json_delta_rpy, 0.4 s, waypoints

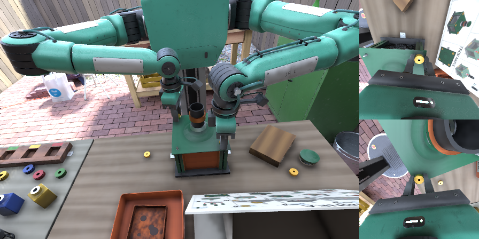R 403 -68 968, 0 1 -100, 97 -25 0, 24. L 548 77 969, 0 0 -100, 99 -13 0, 25. Base. Camera 912 -6 1392, -75 -8 -65, 0 99 -12

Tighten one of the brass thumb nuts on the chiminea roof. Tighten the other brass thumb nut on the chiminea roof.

{"right": {"position": {"x": 0.0, "y": 0.0, "z": 0.3}, "rotation": {"roll": -0.4, "pitch": -0.1, "yaw": -49.1}, "grip": 0.00}, "left": {"position": {"x": -0.2, "y": 0.1, "z": 0.0}, "rotation": {"roll": 0.0, "pitch": 0.0, "yaw": -48.9}, "grip": 0.00}, "base": {"forward": 0.1, "left": -0.1, "turn_left": 0.0}}
